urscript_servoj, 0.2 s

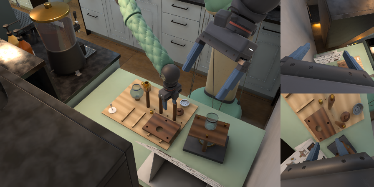R joints 86 19 -110 85 -93 68 -7, 820 24 221, 0 0 -100, -96 27 0, 52. L joints 124 -12 134 51 71 62 123, 1130 297 773, 56 -20 -81, -40 -91 -6, 110. Torso joints 902. Camera 1534 449 1164, -53 -46 -72, -60 80 -7
servoj([1.4993, 0.3403, -1.9142, 1.4911, -1.6233, 1.1911, -0.1203]) # right
rq_move(136) # right
servoj([2.1613, -0.2147, 2.3379, 0.8930, 1.2358, 1.0845, 2.1470]) # left
rq_move(0) # left
set_torso([0.902])

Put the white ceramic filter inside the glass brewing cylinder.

servoj([1.4859, 0.4094, -1.9195, 1.4921, -1.6326, 1.1751, -0.1495]) # right
rq_move(145) # right
servoj([2.1598, -0.2139, 2.3375, 0.8904, 1.2353, 1.0848, 2.1483]) # left
